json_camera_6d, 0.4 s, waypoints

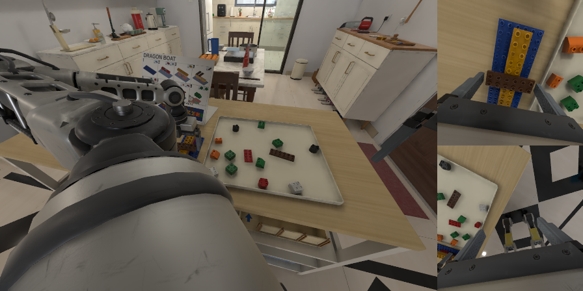R 307 53 211, 0 71 70, 47 62 -63, 110. L -132 -1 561, 1 71 70, 98 12 -13, 106. Base. Head 62 44. Camera 449, 0 -71 -70
{"right": {"position": [0.307, 0.053, 0.211], "rotation": [0.881, -0.332, 0.338, 0.474, 0.617, -0.629], "gripper": 0.110}, "left": {"position": [-0.132, -0.001, 0.561], "rotation": [0.176, -0.691, 0.701, 0.984, 0.117, -0.131], "gripper": 0.106}, "base": [0.000, 0.000, 0.000], "head": [1.077, 0.776]}

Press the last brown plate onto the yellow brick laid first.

{"right": {"position": [0.307, 0.053, 0.211], "rotation": [0.881, -0.332, 0.338, 0.474, 0.617, -0.629], "gripper": 0.110}, "left": {"position": [-0.087, -0.018, 0.543], "rotation": [0.201, -0.688, 0.697, 0.980, 0.135, -0.149], "gripper": 0.106}, "base": [0.000, 0.000, 0.000], "head": [1.074, 0.775]}
